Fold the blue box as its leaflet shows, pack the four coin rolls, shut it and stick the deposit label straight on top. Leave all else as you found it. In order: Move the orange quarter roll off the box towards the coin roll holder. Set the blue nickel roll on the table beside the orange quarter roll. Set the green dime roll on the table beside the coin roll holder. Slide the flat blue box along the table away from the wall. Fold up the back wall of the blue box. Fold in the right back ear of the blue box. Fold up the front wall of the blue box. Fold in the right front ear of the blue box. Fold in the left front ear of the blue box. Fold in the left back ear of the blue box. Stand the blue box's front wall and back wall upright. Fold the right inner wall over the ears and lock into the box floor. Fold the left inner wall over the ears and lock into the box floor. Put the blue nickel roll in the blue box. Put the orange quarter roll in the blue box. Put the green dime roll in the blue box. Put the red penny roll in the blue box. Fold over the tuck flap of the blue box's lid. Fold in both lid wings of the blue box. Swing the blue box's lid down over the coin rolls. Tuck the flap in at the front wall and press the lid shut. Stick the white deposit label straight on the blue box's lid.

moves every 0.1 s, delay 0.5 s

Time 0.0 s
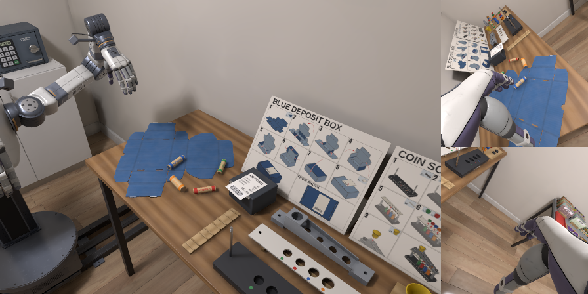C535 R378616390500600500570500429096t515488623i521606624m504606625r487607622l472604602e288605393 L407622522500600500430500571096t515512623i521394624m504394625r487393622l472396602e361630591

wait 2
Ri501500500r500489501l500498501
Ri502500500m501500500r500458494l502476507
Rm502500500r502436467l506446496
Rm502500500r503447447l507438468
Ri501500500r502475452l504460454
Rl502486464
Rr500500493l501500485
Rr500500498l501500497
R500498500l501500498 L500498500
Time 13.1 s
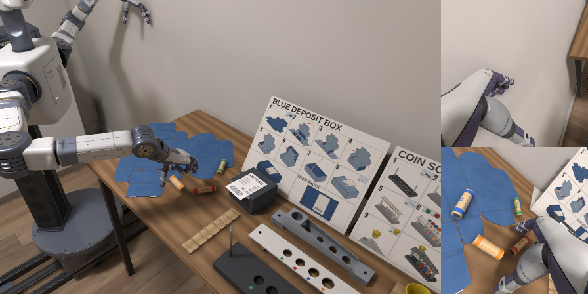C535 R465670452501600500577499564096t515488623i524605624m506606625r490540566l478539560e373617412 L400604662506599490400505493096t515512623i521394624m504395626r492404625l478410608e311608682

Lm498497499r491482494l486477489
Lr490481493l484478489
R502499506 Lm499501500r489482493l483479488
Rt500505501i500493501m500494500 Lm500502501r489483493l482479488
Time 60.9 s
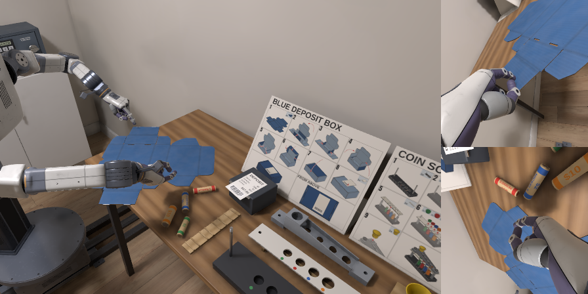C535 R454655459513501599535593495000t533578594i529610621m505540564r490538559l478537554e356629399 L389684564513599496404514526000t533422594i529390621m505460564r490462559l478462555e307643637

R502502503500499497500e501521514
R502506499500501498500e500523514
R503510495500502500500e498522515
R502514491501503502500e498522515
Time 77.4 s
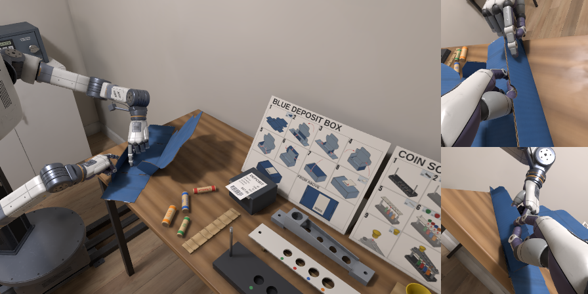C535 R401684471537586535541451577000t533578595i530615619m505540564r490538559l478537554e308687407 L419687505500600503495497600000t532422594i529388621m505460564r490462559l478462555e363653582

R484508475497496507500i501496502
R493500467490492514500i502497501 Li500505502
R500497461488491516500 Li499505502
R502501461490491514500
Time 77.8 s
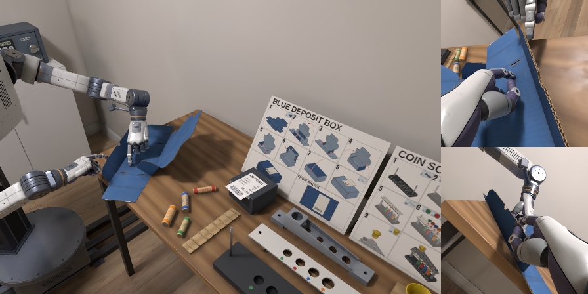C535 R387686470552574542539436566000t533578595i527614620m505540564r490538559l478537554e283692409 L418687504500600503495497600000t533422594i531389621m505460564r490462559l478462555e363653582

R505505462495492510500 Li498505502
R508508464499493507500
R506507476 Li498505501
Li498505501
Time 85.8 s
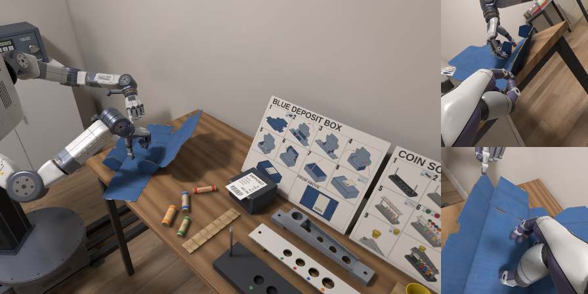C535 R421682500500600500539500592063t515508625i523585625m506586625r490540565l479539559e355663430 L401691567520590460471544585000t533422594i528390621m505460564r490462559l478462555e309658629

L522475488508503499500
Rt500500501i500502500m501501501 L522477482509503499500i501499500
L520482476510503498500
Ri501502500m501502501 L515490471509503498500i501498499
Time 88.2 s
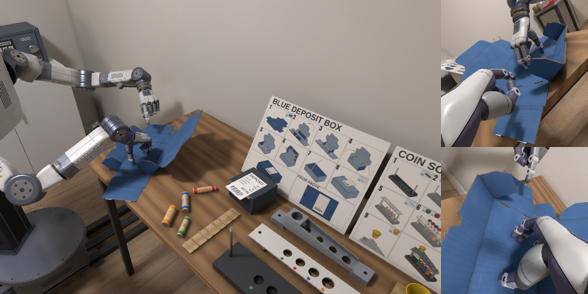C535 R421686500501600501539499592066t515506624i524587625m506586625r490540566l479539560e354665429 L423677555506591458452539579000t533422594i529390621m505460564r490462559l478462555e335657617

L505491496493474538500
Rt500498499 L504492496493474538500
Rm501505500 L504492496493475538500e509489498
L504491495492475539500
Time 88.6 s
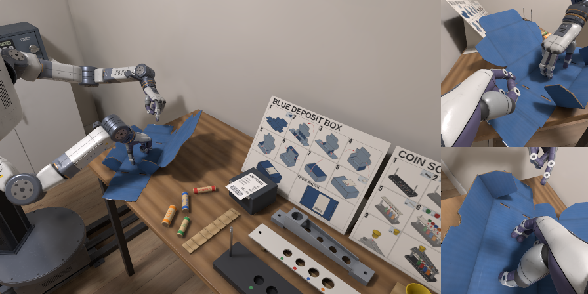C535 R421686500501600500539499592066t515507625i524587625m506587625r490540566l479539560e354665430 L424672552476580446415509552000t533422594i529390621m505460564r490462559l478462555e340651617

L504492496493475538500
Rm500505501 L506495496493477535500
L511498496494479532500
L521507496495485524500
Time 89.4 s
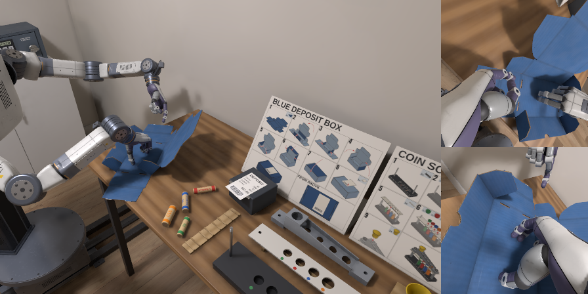C535 R421686500501600500539499592067t515506624i524587625m507588625r490540566l479539560e354665430 L428663547470525408440420498000t533422594i529390621m505460564r490462559l478462555e348645613

Rt500499501 L519512499
hold
Rt499500501 L502501502
Rm500503501
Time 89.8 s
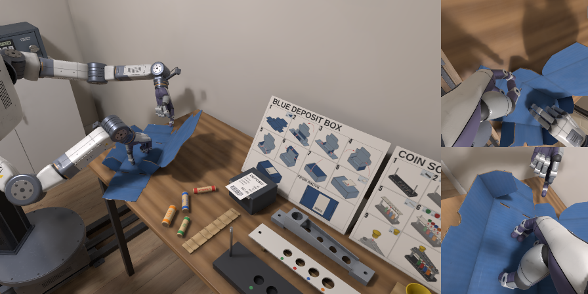C535 R421686500501600501539499592067t515506624i524587625m506588625r490540566l479539560e354665429 L440668546475518405453412495000t533422594i529390621m505460564r490462559l478462555e359643599

Rt500498500
Rt500504500i500498500m500498500l500500499
Rt500510499i500495500m500494499r500500497l500500497
Rt501517499i500492500m500491499l501500497 L499500495
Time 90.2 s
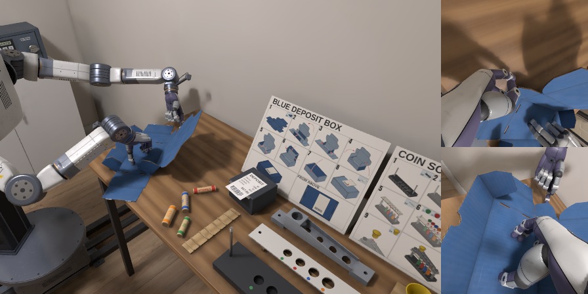C535 R421686500501600500539499592067t515506625i524587625m506588625r490540566l479539560e354665430 L447672546475519405453412495000t533422594i529390621m505460564r490462559l478462555e364641593

Rt501515499i500494500r500500497 L496499481
Rt501509500i500497500m500498500r500500497l501501497 L490495474
Rt500502500i500501500m500502500 L481487483e485507523
Rt500498500i500502500m500504500r500500497 L474481494
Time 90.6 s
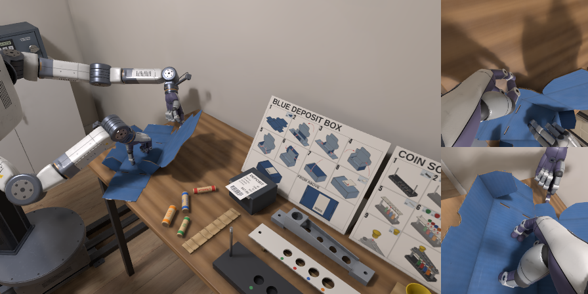C535 R421686500501600500539499592066t515506625i524586625m506588625r490540566l478539559e354665430 L447672546475519405453412495000t533422594i529390621m505460564r490462559l478462555e364641592

Rt500497500i500503500m500504500r500501498l500501498 L470481492
Rt500496500m500503501 L471487483
Rt500496500i500504500r500501500l500500501 L475494473i500503501
Rt500495500i500504500m500502500r500500502 L482502468
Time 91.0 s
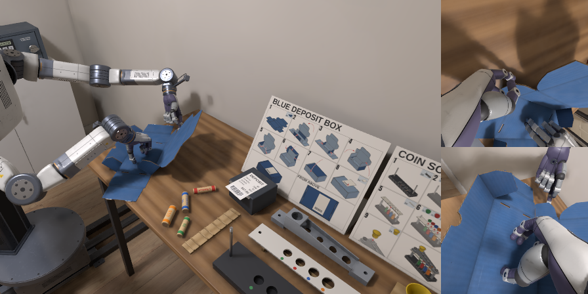C535 R421686500500600500539500592052t515515624i524582625m506581624r490540561l479540555e354665430 L443670538475519405453412495000t533422594i529390621m505460564r490462559l478462555e360644597

Rm500502500r500500503l500499503 L490509464i499503501
L500514464
Rt500495500i500501500r500500502l500499502 L510518467
Rr500500502 L515517474i500501500
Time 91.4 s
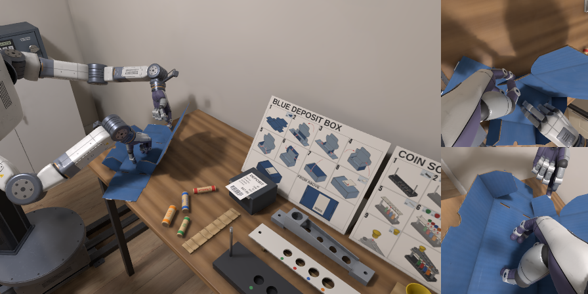C535 R421686500500600500539500592056t515513624i524583625m506585625r490541559l479541553e354665430 L432664534476519405453412494000t533422594i529388621m505460564r490462559l478462555e353646606

Rl501500501 L512511485
Ri500501500l501500501 L502502500i500499500
L490488519i500499500e490494521
Rr500500501 L485480534i500498499
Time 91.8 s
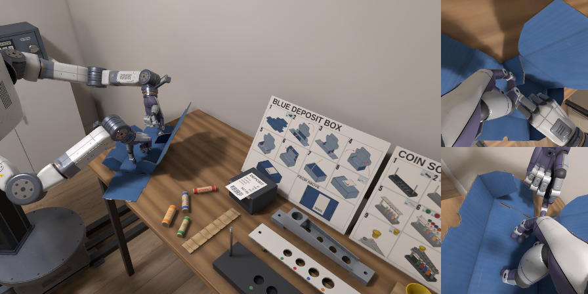C535 R421686500500600500539500592058t515512624i524585625m506586625r490541562l478540556e354665430 L429668520475519405453412495000t533422594i528391622m505460564r490462559l478462555e356650600

Rt500496501l500500501 L493480544i501498499
R500501499 L502484547500501499500
R501492499 L505482546501502498500
R501480500t500506500i500491500m500492500 L509484539503506495500
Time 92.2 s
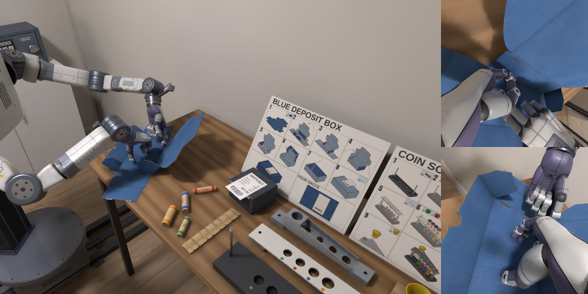C535 R421686500500600500539500592060t515511624i524586625m506586625r490541564l479539558e354665430 L432671516475519405453412495000t533422594i528392622m505460564r490462559l478462555e356650599

R498468501t501515499i500487500m500489500r500500498l500500499 L523494525508513487500
R494465502t501522497i499485499m500487498r500500497l500500497 L537507511512520481500
R491464501501501500500t500503500i500495500m500495500r500499502l500500501 L545515503514523478500
R487464502501502500500t499501501i500496501m500491501 L541516500513521479500
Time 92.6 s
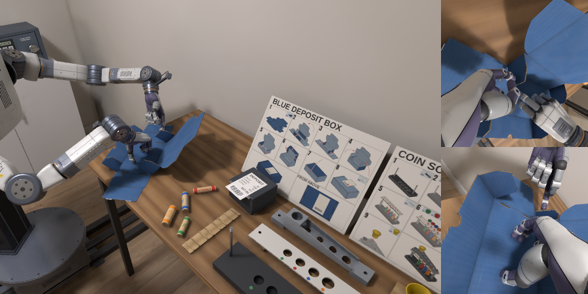C535 R421686500500600500539500592063t515509625i524586625m506587625r490541565l479539559e354664430 L429663533475519405452413495000t533422594i529390621m505460564r490462559l478462555e352645608

R482470504503507499500t499499501i501497500m500497501 L524510500509513487500
R479479507505512498500i500496500m500496500
R477492509508518496500t500505500i500496500m500497500
R477501510510521495500t501507499i500497500m500496500r500501499l500500499
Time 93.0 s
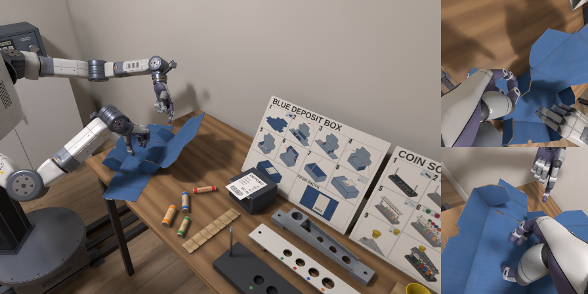C535 R419672501500600500539500592033t516525623i523572625m506574624r491540563l479539557e357660430 L442663544460540417432427498000t533422594i529390621m505460564r490462559l478462555e363637597

R484504507508516497500t501500500i500501500m500500501l500499500 L501501499
Rt501508498i500496499m500496499l500500499
Rt500499500i500499500m500500501l500500501
R500500500500500500500i500499500m500499500r500500501
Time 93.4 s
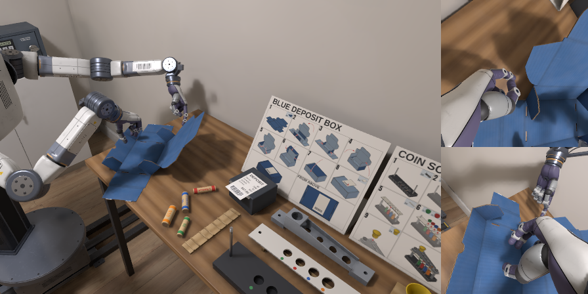C535 R412662503503600505550494586032t515523624i524569625m506570625r490540566l479539559e355662427 L447666544456550426424435501000t533422594i529390621m505460564r490462559l478462555e368632588

R489504505505511498500m500501500
R473510512512527494500
R463512517516536492500e461540507
R466508516516533492500e466531509 L499500500
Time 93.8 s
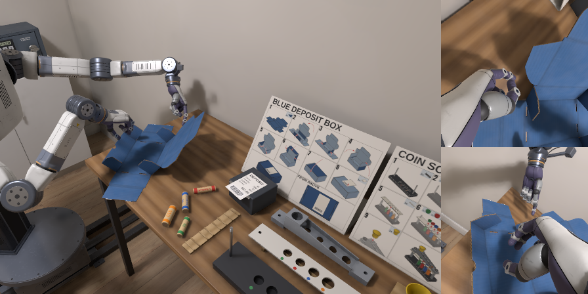C535 R407663505508599513564485575023t516529624i524567625m506567625r490541565l478539559e350668427 L448666544456551426424435500000t533422594i529390621m505460564r490462559l478462555e368632588

R472507513514528493500e476521509
R475508512512525494500e477520516
R475508513512526495500e473522526
R474508513512526495500e468523534
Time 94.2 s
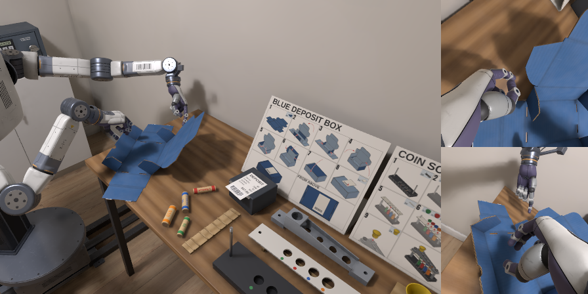C535 R401666509517596520579474556025t515527624i524567625m506567625r490541566l478539560e340678428 L448666544456551426424435500000t533422594i529390621m505460564r490462559l478462555e368632588

R479506511510521495500e473517529
R489503505505512497500
R498501501
hold
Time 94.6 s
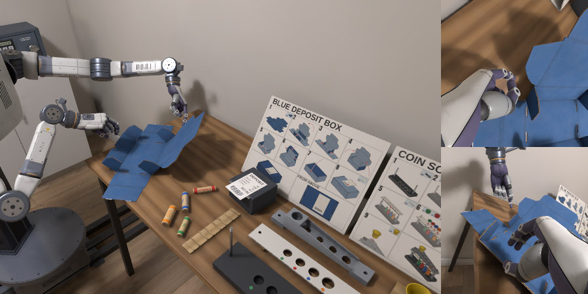C535 R390669514536589528590459515026t515527624i524567625m506567625r490541566l478539560e330687435 L448666544456551426424435500000t533422594i529390621m505460564r490462559l478462555e368632588

hold
hold
hold
Lt500502503i499499500
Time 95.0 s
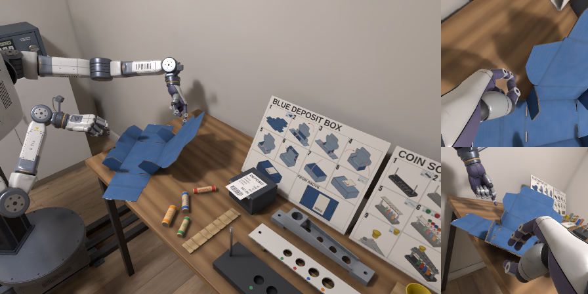C535 R383670518547584528588454487026t515527624i524567625m506567625r490541566l478539560e322692442 L448666544456551426424435500000t533422594i529390621m505460564r490462559l478462555e368632588

Lt501517518i498494497m500499512r500501503l500501501
Lt496555532i495487492m500483538r499496528l501503514
Lt489594520i493487490m499444550r497464553l498487541
Lt483596497i494487489m499416533r497425548l494444547
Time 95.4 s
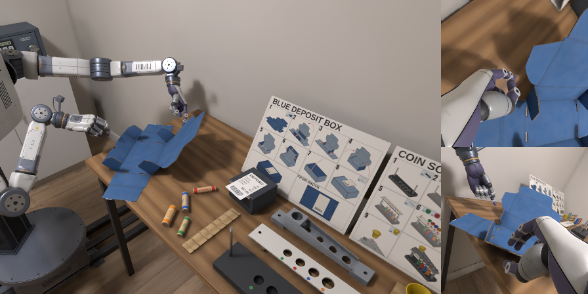C535 R383670518547584528588455488026t515527624i524567625m506567625r490541566l478539560e322692442 L448666544456551426424435500000t533422594i529390621m505460564r490462559l478462555e368632588

Lt487565485i497491493m499425509r498411519l489413517
Lt494532484i499494496l492428494
Lt498511491m500485493l497460479
Lm500495497r500491495
Li500500499r500497498l501494493
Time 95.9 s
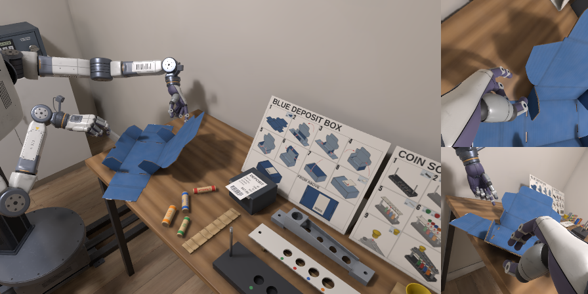C535 R383670518547584528588455488026t515527624i524567625m506567625r490541566l478539560e322692442 L448666544456551426424435500068t527487626i523378613m505431611r488450600l477462582e368632588

Lm500499500
Rt500501500i500499500m500498500 Lt498500498
R508505498t500504500r500500499l501500499 L496502492500500501500t499500499
R519513496500500501500t500500501m500499500l501500500 L491504480501499503500
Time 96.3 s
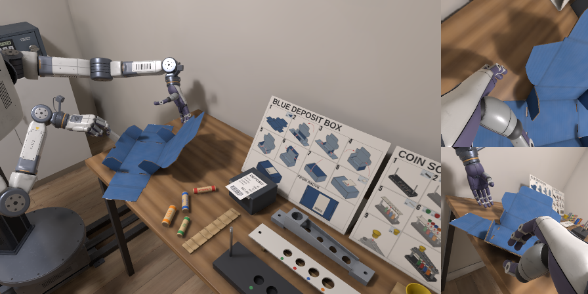C535 R383670518547584528588455488026t515527624i524567625m506567625r490541566l478539560e322692442 L448666544456551426424435500096t517536608i521370608m504371609r487371606l469379588e368632588

R527518494500500502500t500505499i500498499m500498499l500500499 L488506473501499504500
R527518494501499502500t500499500i500499500m500500501l500500501 L487506472500500504500
R523516496m500500501l500499500 L487506475500500503500
R519515497t499500501m500499501r500500501l500500501 L488506477
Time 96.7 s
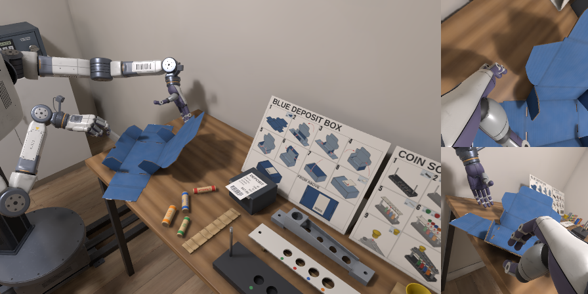C535 R384670518547584528588455488025t515527624i524567625m506566625r490541566l478539560e323692442 L448666544456551426424435500096t515536606i521370607m504369608r487369605l469375583e367633589

R513510498t500503501i500496501m500494500e504498495 L489505479
Rt500504500i500496500e503498497 L491504481
Rt500506500i500495500m500494500l500500499 L494501484
Rt500506500i500494500m500494500l500500499 L495499486
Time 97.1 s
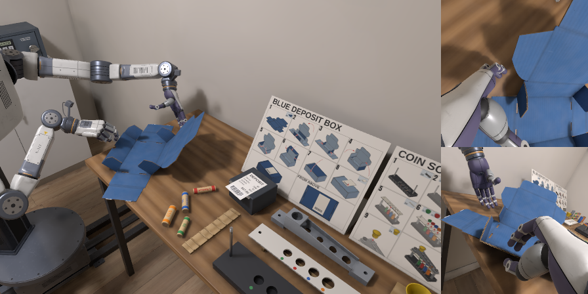C535 R394677516545585528589457488021t515530624i524565625m506565625r491541566l479539560e323691438 L443669533454549426427431499096t515536606i521370607m504369608r487369605l469375583e366638589

R502498500500500503500i500495500m500494500 L494499491499500496500
R506495499501500508500t500505500i500495500m500494500 L491500496499500492500
R509493499501500511500t500501499i500494499m500500499 L489502502498500489500
R510493499501500512500t500501499i500494500 L489503502498500488500i500501501
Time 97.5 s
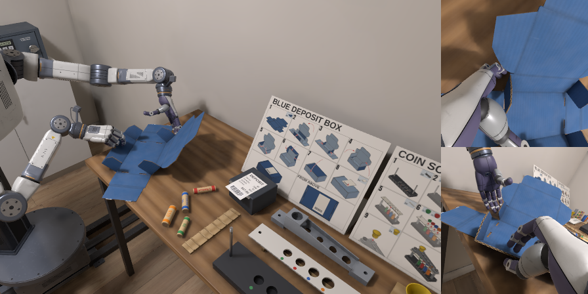C535 R398681515545585529589457488015t515532625i524562626m506560626r491541566l479539560e324691437 L439670525454549426428431499096t515536606i521370607m504369608r487369605l469375583e365641589

R510494499502500512500t500504499i500497500m500497499e520489507 L490504502498500488500e484510522
R510495499502500511500t501515496i499496498m499491497r500500498l501500499e524484500 L491504501498500488500
R511495498502500511500t503525490i497492495m499487494r499500497l501500497e527481496 L491505501498500488500
R512495498501500512500t504530487i497489494m499486493e526480495 L491505501498500488500
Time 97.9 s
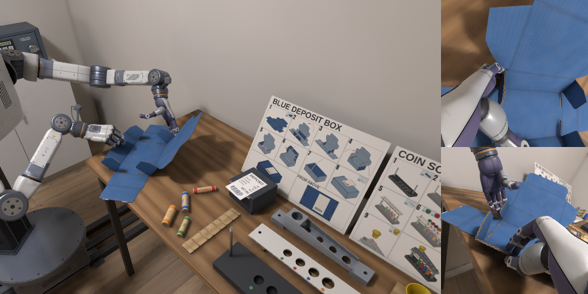C535 R399680515539587530592463488005t515536625i524556626m506555626r491541566l478539559e327689439 L436670522458552426423436500096t515536606i521370606m504369608r487369605l469375583e361644594

R512497498501500512500m499487493r500500497e525480495 L491506501498500488500i499502502
R512498498502500511500t503527488r500500497l501500497e523480494 L492506501498500488500
R510499498502501509500m496487493e518483494 L492507501498500488500
R507499499501500507500r500500497e513486496 L492507501498500488500
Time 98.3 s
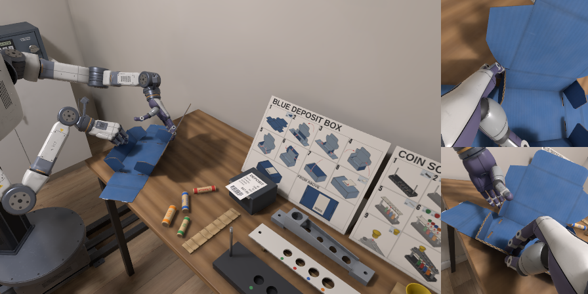C535 R403677515524592531597479487000t515538625i524552625m506553625r491541566l479539559e336684440 L432672522467556424413451501096t515536606i521369606m504369608r487369605l469375583e355648602

R504500500500500504500r500500497l500500498e509490496 L492508501498500488500
Re506493494 L492508501498500489500i500503502
R501501500 L495506500499501492500
Rt503527487r500501498l500501498
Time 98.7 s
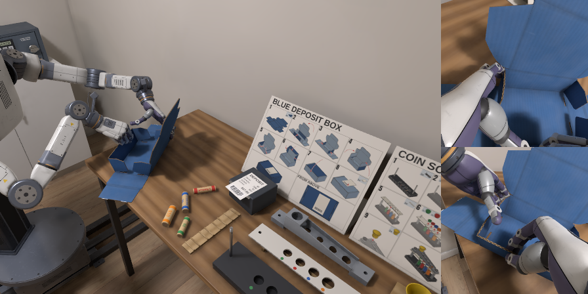C535 R407676514508594534599496487000t516539624i524552624m509552625r490540561l479539555e346676438 L429675523479560423405469502096t515536606i521369606m504369608r487369605l469375583e348653608

L500501500500500499500i499503502
Li500503502
Ri497490495m496487492r499501499l500501499
R501500500t501518493i498494497m497491495r500501499l500501500 Li500503502
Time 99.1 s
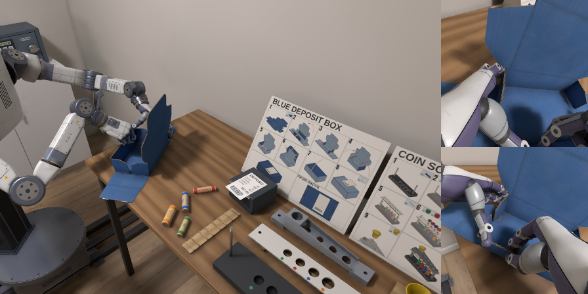C535 R408676514504594534599500487000t516539624i524552624m509552625r490540559l479539553e348673436 L427677523488560421401483503096t515536606i521369607m504369608r487369605l469375583e342656612

R502499500500502500500t500504499i500498500m499498499r500500501l500500501 Lt499500500
R503498500500504500500t500498500i501501500m500502500r500499501l500499501
R504496500500505500500t500497500i501504500m501504500e506494501 Li499503502
R504492500500504500500t501501500i500501500m501501500e510488497
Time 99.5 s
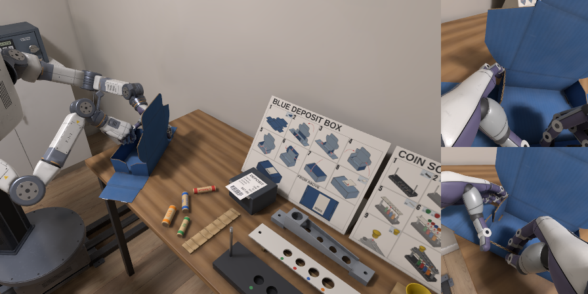C535 R408676514505594534599500487000t516539624i523552624m509552625r490541557l478541551e348673436 L426678523489561421401485503096t516536606i521370607m504369608r487369605l469375583e342656612

R503482500t501501499i500503500m501502500e514483497
R501473497500499499500t501493499i500511501m501513500r500500502l501500502e513483497
R499472489498493497500t501478498i500520501m500520500r500500504l501498503e509486488
R497477479496486495500t500475499i500525501m499521500r500499504l501499505e503489474 Li500502501
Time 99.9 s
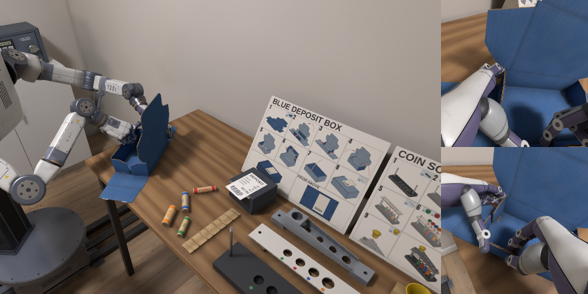C535 R409676514506594533598500483003t515535625i524553624m508553625r490541558l478540552e349672437 L426678523489561421401485503096t515536606i521370607m504369608r487369605l469375583e342656612

R495484469495479492500t500483499i500518500m498518500r500498503
R494490464494475491500t500494500i500510500m497511500r500500502
R494493460493473490500r500500502l500500502
R494493461493472490500t500501501r500500502
